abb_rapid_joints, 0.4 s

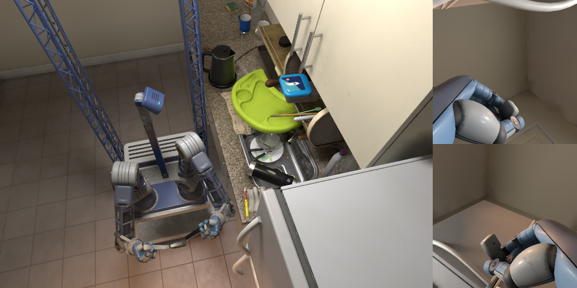R joints -25 12 -38 136 -41 -111 145, 590 -54 1060, -9 77 64, 99 -2 15, 0, tips 18 31 103, 14 50 106, 2 29 85, -9 34 89. L joints 54 3 29 132 -49 -101 155, 581 144 1118, -1 -73 68, -99 -9 -11, 0, tips 17 -32 102, 15 -44 102, 5 -29 72, -8 -29 79. Torso joints 271. Camera 938 139 2238, -53 11 -84, 22 98 -1
T_ROB_R: MoveAbsJ [-25.3,12.2,-38.5,136.2,-41.3,-110.8,144.7], vmax, fine, tool0;
T_ROB_R: g_MoveTo 0.0;
T_ROB_R: Set_thumb [18.0,31.1,103.4];
T_ROB_R: Set_index [14.3,50.1,105.6];
T_ROB_R: Set_middle [2.4,28.5,85.3];
T_ROB_R: Set_ring [-8.8,34.3,88.9];
T_ROB_L: MoveAbsJ [53.6,2.9,29.5,132.1,-49.1,-100.8,154.9], vmax, fine, tool0;
T_ROB_L: g_MoveTo 0.0;
T_ROB_L: Set_thumb [16.6,-31.8,102.2];
T_ROB_L: Set_index [14.9,-44.3,102.1];
T_ROB_L: Set_middle [5.0,-29.1,72.1];
T_ROB_L: Set_ring [-8.1,-28.9,79.0];
Set_torso [271.0];

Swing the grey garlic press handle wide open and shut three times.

T_ROB_R: MoveAbsJ [-29.4,6.4,-37.7,135.2,-46.9,-99.0,138.8], vmax, fine, tool0;
T_ROB_R: Set_thumb [21.0,68.0,78.0];
T_ROB_R: Set_index [20.4,15.0,83.1];
T_ROB_R: Set_middle [4.0,37.5,91.1];
T_ROB_R: Set_ring [-8.7,32.1,91.9];
T_ROB_L: MoveAbsJ [52.5,1.0,29.8,132.1,-53.9,-97.2,150.1], vmax, fine, tool0;
T_ROB_L: Set_thumb [17.5,-63.6,82.2];
T_ROB_L: Set_index [21.4,-15.1,80.3];
T_ROB_L: Set_middle [4.2,-36.0,83.3];
T_ROB_L: Set_ring [-9.4,-38.2,88.3];
